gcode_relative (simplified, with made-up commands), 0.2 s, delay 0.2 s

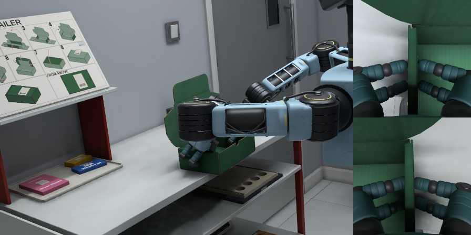R 560 -114 872, 58 4 -81, 4 -100 -3, 3, tips 19 -12 107, 19 8 105, -19 9 106, -19 -10 106. L 549 117 873, 50 2 -87, 5 -100 0, 13, tips 19 16 107, 19 -13 105, -19 -13 104, -19 17 106. Base. Camera -377 1260 1412, 63 -74 -25, -78 -62 -11

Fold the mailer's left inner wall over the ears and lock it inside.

T1 G91 G1 X0.0 Y0.0 Z0.0 A0.0 B0.0 C0.0 S0.0
T2 G91 G1 X-4.9 Y0.2 Z-3.9 A0.1 B5.0 C0.0 S21.5
T2 M100 (thumb) 0.0 1.4 1.1
T2 M100 (index) 0.0 -2.6 2.3
T2 M100 (middle) 0.0 -2.6 2.3
T2 M100 (ring) 0.0 2.2 1.3
